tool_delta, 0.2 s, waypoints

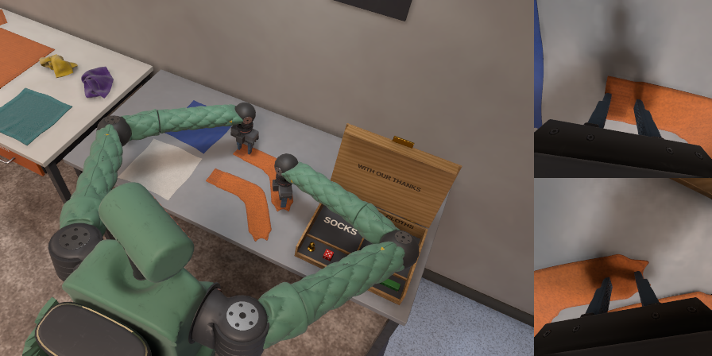R 117 1440 1059, 0 100 0, 9 0 -100, 40. L -41 1439 1326, 0 100 0, 87 0 -49, 40. Base. Camera 2258, 3 78 63, 100 -4 0

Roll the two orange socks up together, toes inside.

R500500504 L500500505 B500500500
